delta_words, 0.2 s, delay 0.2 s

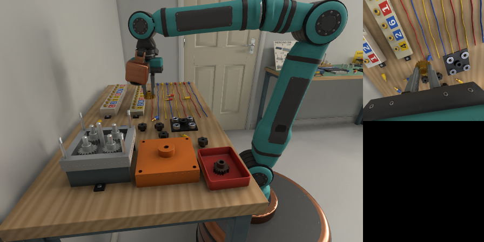R -125 232 717, 0 100 1, 100 0 -2, 21. Camera 349, 0 45 89, 100 1 0

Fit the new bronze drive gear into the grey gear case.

R left 32 up 32 near 116 ccw 3 close 21
